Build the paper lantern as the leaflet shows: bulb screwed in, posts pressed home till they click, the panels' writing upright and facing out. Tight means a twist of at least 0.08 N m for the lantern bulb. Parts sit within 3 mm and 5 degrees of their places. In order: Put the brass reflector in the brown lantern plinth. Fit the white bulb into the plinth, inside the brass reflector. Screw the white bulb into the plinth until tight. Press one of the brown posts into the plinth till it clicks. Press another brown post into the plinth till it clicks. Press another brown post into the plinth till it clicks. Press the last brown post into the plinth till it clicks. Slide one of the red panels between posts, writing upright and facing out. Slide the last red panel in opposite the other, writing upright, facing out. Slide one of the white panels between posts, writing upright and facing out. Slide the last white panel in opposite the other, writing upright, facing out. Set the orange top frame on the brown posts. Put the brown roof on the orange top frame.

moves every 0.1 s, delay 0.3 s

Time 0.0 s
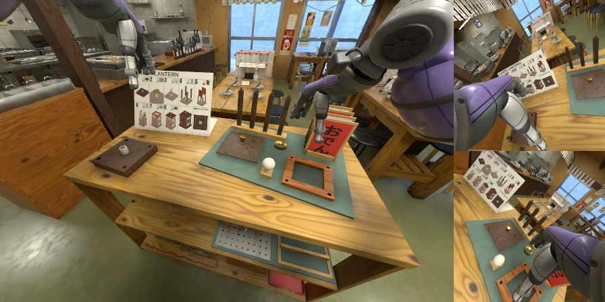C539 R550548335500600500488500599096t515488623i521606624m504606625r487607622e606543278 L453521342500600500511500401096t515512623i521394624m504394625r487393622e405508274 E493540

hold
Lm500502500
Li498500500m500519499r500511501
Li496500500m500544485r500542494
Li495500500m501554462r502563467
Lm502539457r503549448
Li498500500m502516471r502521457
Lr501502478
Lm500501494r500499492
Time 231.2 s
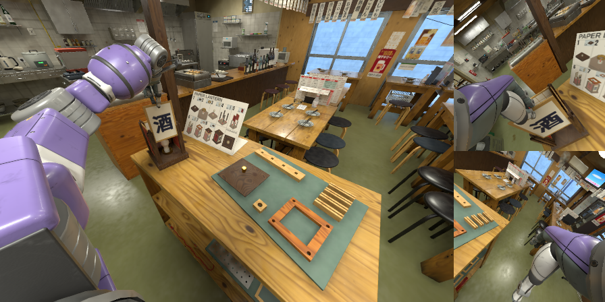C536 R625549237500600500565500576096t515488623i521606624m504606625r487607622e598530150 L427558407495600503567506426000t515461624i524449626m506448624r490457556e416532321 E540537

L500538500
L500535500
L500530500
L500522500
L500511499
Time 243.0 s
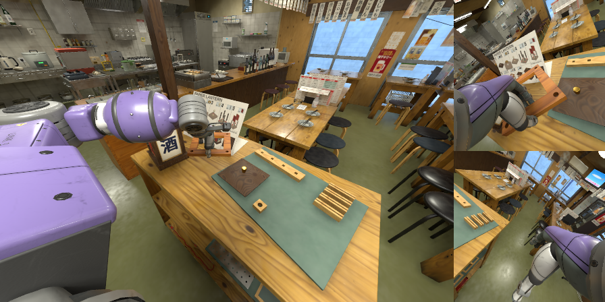C536 R625549237500600500565500576096t515488623i521606624m504606625r487607622e598530150 L482583364500600502502502400022t515472624i524435625m506435625r490457556e409535316 E540537

L459484533501486500500
L459484533501485500500
L458485533501485501500
L458487533501486501500
L458490533501486501500
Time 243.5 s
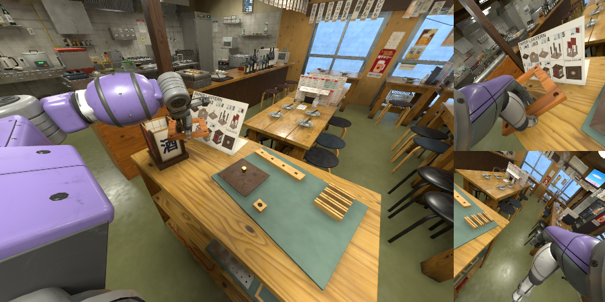C536 R625549237500600500565500576096t515488623i521606624m504606625r487607622e598530150 L460575381500600502528502404022t515472624i524435625m506435625r490457556e405532312 E540537

L458491533501485500500
L462496530501487501500
L467502526501488501500e511502511
L478510518501491501500
L488514510501494501500
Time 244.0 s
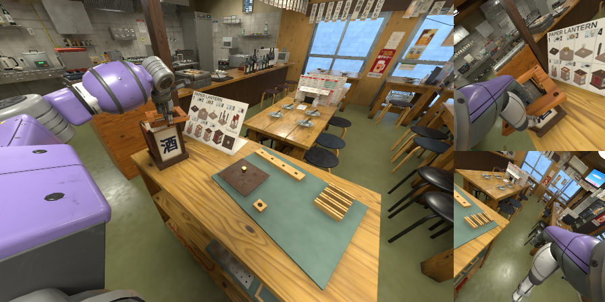C536 R625549237500600500565500576096t515488623i521606624m504606625r487607622e598530150 L436568400499600502555502416022t515472624i524435625m506435625r490457556e410533316 E540537

L495515504
hold
L501502500501500500500
hold
L500500500
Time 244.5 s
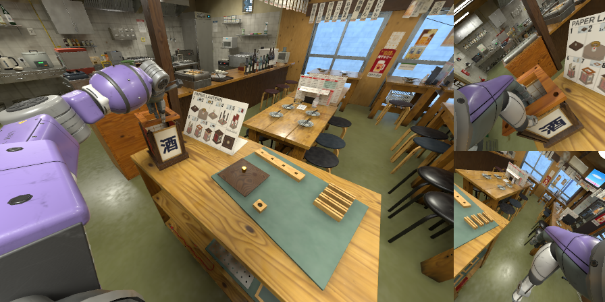C536 R625549237500600500565500576096t515488623i521606624m504606625r487607622e598530150 L427573407498600502564503423022t515472624i524435625m506435625r490457556e412534318 E540537

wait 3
L500500500
L500502500501500500500
L499504499
L499505499
L500505500t503471489i497517494
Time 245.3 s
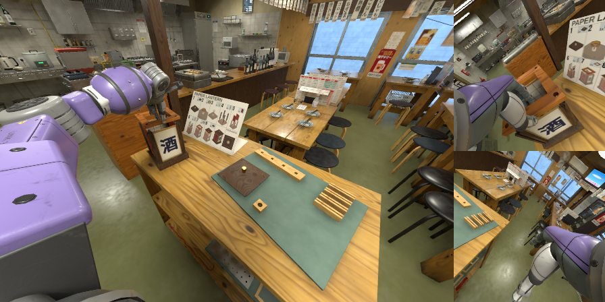C536 R625549237500600500565500576096t515488623i521606624m504606625r487607622e598530150 L427574407498600503564504423022t515472624i524435625m506435625r490457556e412534318 E540537

L500505500
L500505500
L500504500
L500504500
L500505500
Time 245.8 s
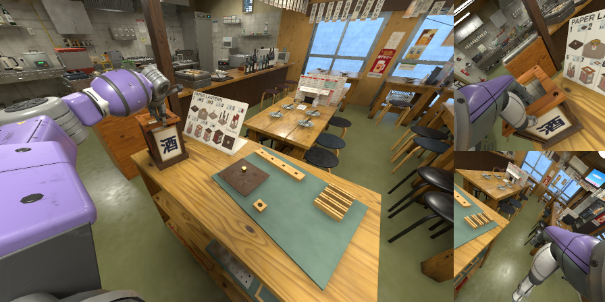C536 R625549237500600500565500576096t515488623i521606624m504606625r487607622e598530150 L427576407498600504564504423022t515472624i523435625m506435625r490457556e411534318 E540537

L500505500
L500505500
L500504500
L500504500
L500503500
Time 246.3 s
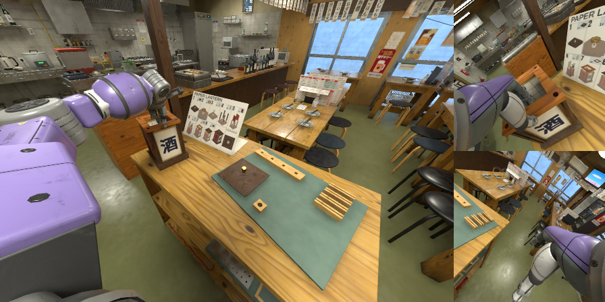C536 R625549237500600500565500576096t515488623i521606624m504606625r487607622e598530150 L427579407498600504564504423022t515472624i522435625m506435625r490457556e411535318 E540537

L500502500
hold
hold
Lt501485496i500509497m500508497
Lt501500500i500501500m500501500
Lt500501500i500499500m500499500
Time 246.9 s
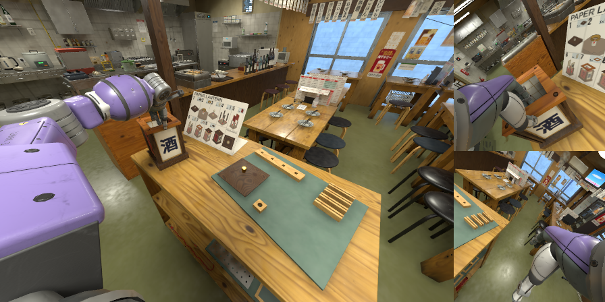C536 R625549237500600500565500576096t515488623i521606624m504606625r487607622e598530150 L427581407498600504564504423023t515473624i523435625m506435625r490457556e411535318 E540537

Lt500501500i499498500m500498500
Lt500501500i499498500m500498500
Lt500502500i500497500m500497500
Lt500508500i500493500m500493500r500501504
Lt500506500i501494500r500502506
Lr500503507
Li501499500r500501505
Lr500500504
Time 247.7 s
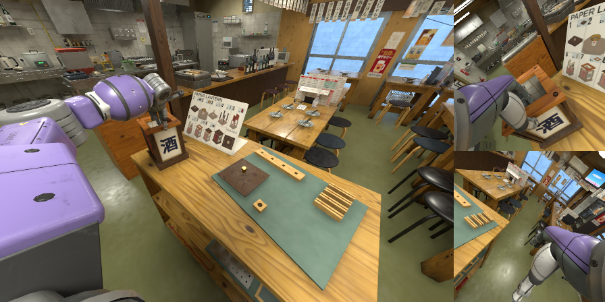C536 R625549237500600500565500576096t515488623i521606624m504606625r487607622e598530150 L427581407498600504564504423037t515479624i522428625m506428626r490458558e411535318 E540537

hold
hold
L500489500t501496500i500502500m500502500
L501479500t501486498i500507499m500507498r500500499
L505477498t500496500i500502500m500502500r500500501
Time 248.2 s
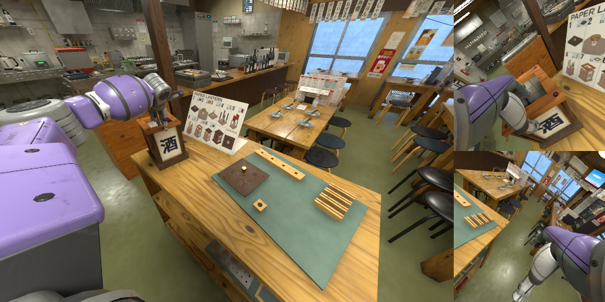C536 R625549237500600500565500576096t515488623i521606624m504606625r487607622e598530150 L427581407498600504564504423041t515481624i523426625m506425626r490459565e411535318 E540537

L511483496500500499500t500502500r500500501
L521492494501499498500
L531502491
L540512488501500499500
L545519486501500498500
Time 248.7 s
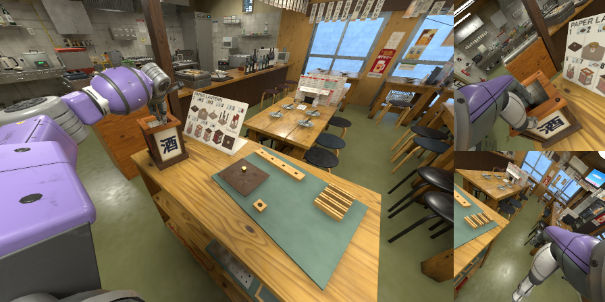C536 R625549237500600500565500576096t515488623i521606624m504606625r487607622e598530150 L429573407499600504564504423031t515475624i524429625m506429625r490459566e412534318 E540537

L545523486501499498500
L546525486500499498500e514507509
L545526487500499497500
L545525487501499497500
L545527486501499498500
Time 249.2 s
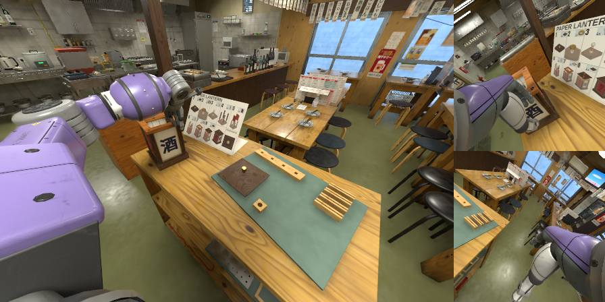C536 R625549237500600500565500576096t515488623i521606624m504606625r487607622e598530150 L449579400502600506565504424035t515478624i524428625m506428625r490459566e415537321 E540537

L544525487501500498500
L545526486501500498500
L545525486501499498500
L546525486501499497500e529513509
L546523486
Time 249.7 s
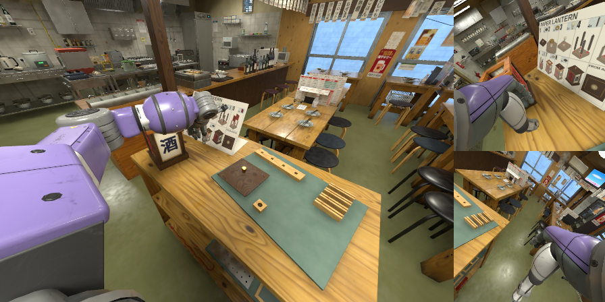C536 R625549237500600500565500576096t515488623i521606624m504606625r487607622e598530150 L475594393506599508566502425035t515478624i524428625m506428625r490459566e428545327 E540537

L547521486501500498500
L547520485501499498500
L546517486501499498500
L545513486501500498500
L539508488501500498500e531507501
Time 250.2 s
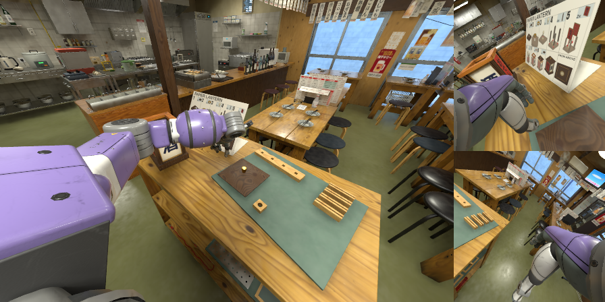C536 R625549237500600500565500576096t515488623i521606624m504606625r487607622e598530150 L498605386509599510567501426035t515478624i524428625m506428625r490459566e442551330 E540537

L529504491e523503501
L515501495501500499500
L506501498
hold
hold
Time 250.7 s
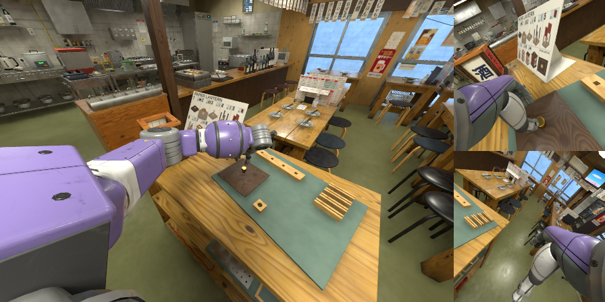C536 R625549237500600500565500576096t515488623i521606624m504606625r487607622e598530150 L518611379512599512568500427035t515478624i524428625m506428625r490459566e458556331 E540537

hold
L499511500
L499521500
L499525499
L500521500
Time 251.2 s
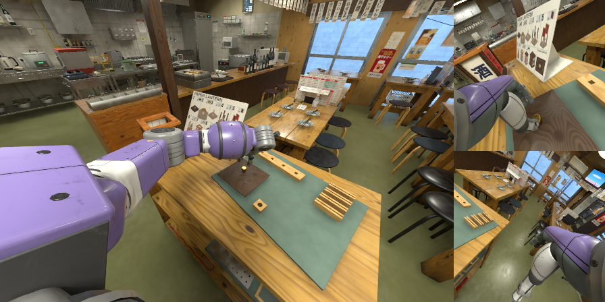C536 R625549237500600500565500576096t515488623i521606624m504606625r487607622e598530150 L520612379513598512568500427035t515478624i524428625m506428625r490459566e460557331 E540537

L500512500
hold
hold
hold
hold
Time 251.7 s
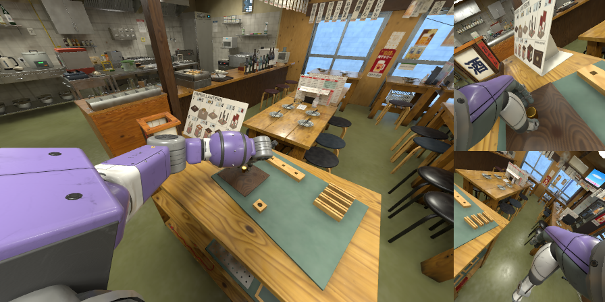C536 R625549237500600500565500576096t515488623i521606624m504606625r487607622e598530150 L520621378513598512568500426035t515478624i524428625m506428625r490459566e461561329 E540537

Lt500496500i500505500m500505500
hold
Lt500496500i500505500m500506500
Lt500497500i500505500m500506500
Lt500497500i500505500m500506500
Lt500496500i500506500m500506500
Lt500501500i500506500m500506500
Li500506500m500501500
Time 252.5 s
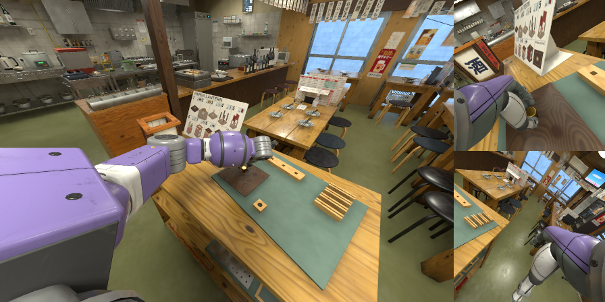C536 R625549237500600500565500576096t515488623i521606624m504606625r487607622e598530150 L520620378513598512568500427023t515473624i524436626m506436626r490459566e460561329 E540537

Lt500494499i500503499m500503498
Lt501481495i499505497m500507496r500500497
Lt502476493i498507497m499509496
Lt502479493i498508497r500500497
Lt502480494i498509497m499510496r500500497
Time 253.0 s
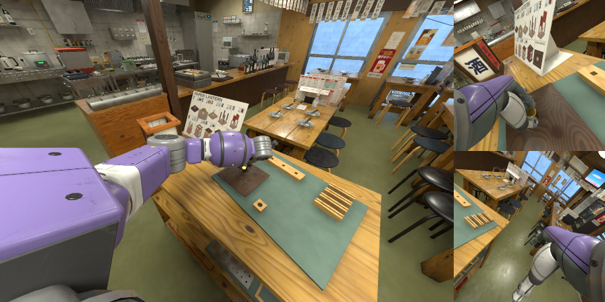C536 R625549237500600500565500576096t515488623i521606624m504606625r487607622e598530150 L520620378513598512568500427017t515473624i524442626m506441625r490459566e461561329 E540537

Li498510497r500500497
Lr500500497
hold
Lr500499497
L500495500
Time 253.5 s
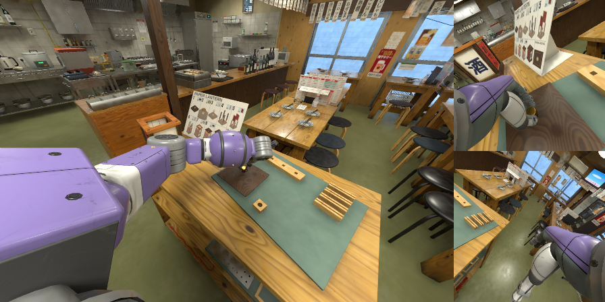C536 R625549237500600500565500576096t515488623i521606624m504606625r487607622e598530150 L520620378513598512568500426015t515471624i523441625m506441625r490459561e461561329 E540537

L500484500
L499476501t502479493i499511496m500510495r500499498
L496474502t502477492m500511495e494486504
L489474504499500500500t502475491i498513495m500512494r500499499
L479470508t502472489i497513494m499514493
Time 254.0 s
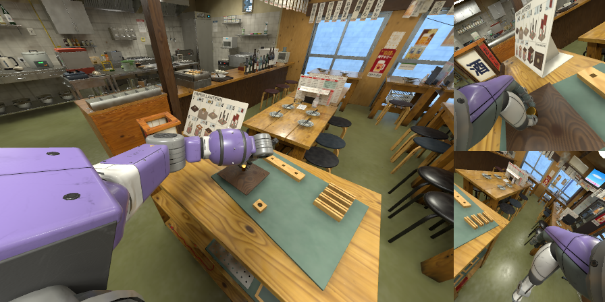C536 R625549237500600500565500576096t515488623i521606624m504606625r487607622e598530150 L520615379513598512568500427015t515471624i523441626m506441625r490458557e459559330 E540537

L470468511
L464465514i497513495
L462465515500501500500
L460466516
L459466516
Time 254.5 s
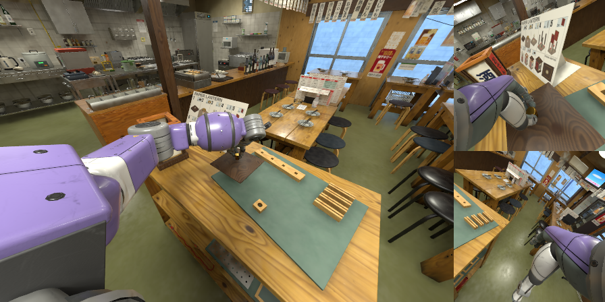C536 R625549237500600500565500576096t515488623i521606624m504606625r487607622e598530150 L508600383513599511568500426014t515470624i524441625m505441625r490457556e448551332 E540537

L459467516e470480494
L459467516500501500500
L458468517
L458470516
L458470517
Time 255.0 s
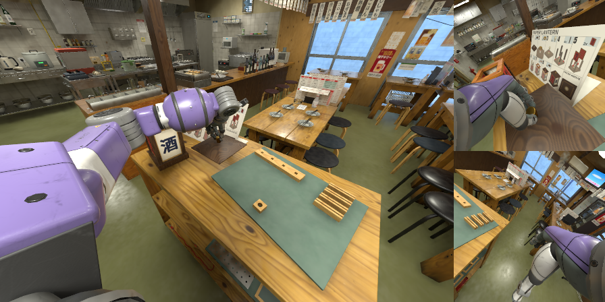C536 R625549237500600500565500576096t515488623i521606624m504606625r487607622e598530150 L487582392513598511567500425013t515469624i524441625m505441625r490457556e432542329 E540537

L457470517
L456471517500501500500
L456472517
L456473518
L455475518
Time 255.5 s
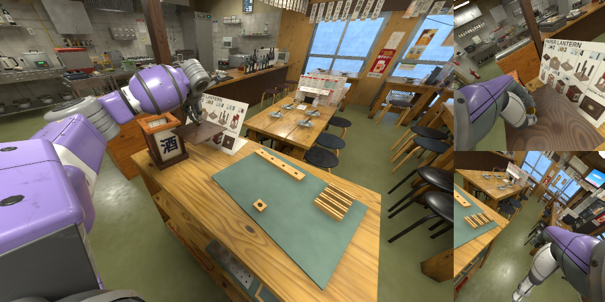C536 R625549237500600500565500576096t515488623i521606624m504606625r487607622e598530150 L466568400513599511566500425013t515469624i524441625m505441625r490457556e423537325 E540537

L455477518t502474490
L453478518500501500500
L452480519
L454487518
L455494518
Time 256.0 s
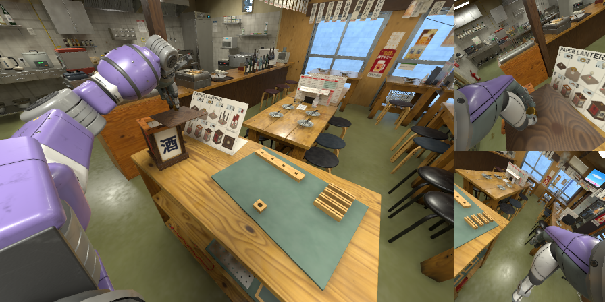C536 R625549237500600500565500576096t515488623i521606624m504606625r487607622e598530150 L440554411514599510565499424014t515470624i524441625m505441625r490457556e418532323 E540537

L460504516501501501500
L469515512
L481522508e496502497
L491526504
L497521501
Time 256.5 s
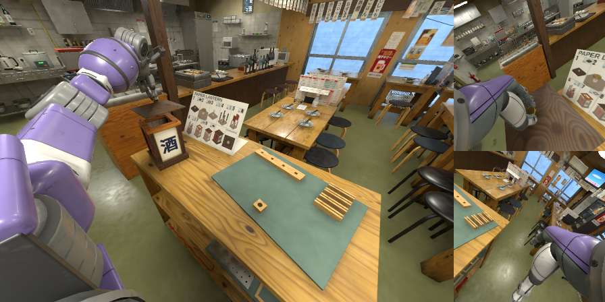C536 R625549237500600500565500576096t515488623i521606624m504606625r487607622e598530150 L420552419514599510564499423014t515470624i524441625m505441625r490457556e420530324 E540537

L500511500
hold
Lt501474490i497514494m501514493
hold
hold
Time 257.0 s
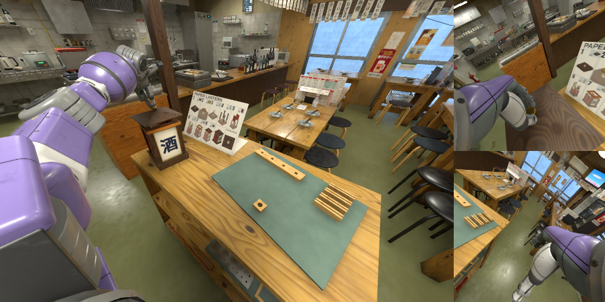C536 R625549237500600500565500576096t515488623i521606624m504606625r487607622e598530150 L416562420513599511564500423014t515470624i524441625m505441625r490457556e418532323 E540537

L500499500501503500500
L500499499503506501500
L500499499503507502500
L501500499503506502500
L501500499
